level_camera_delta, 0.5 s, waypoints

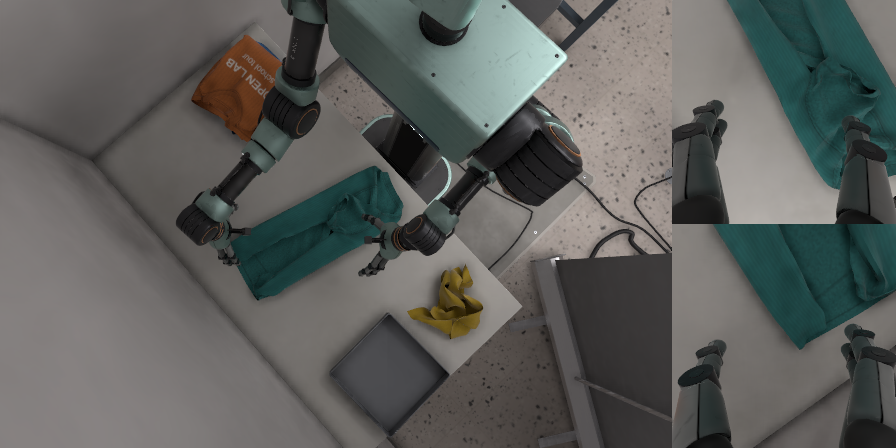R -265 1246 102, 12 99 -1, -1 -1 -100, 126, tips 0 -75 145, 12 74 147, -12 74 146. L 84 1242 75, -49 87 -4, 0 5 100, 126, tips 0 75 146, 12 -74 147, -12 -73 147. Base. Camera 1322, 0 99 10, 100 0 0

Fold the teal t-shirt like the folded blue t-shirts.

R508496500500500501500t500501501i500500500m500501500 L508499501500500501500t500500500i500500500m500500500 B524569395
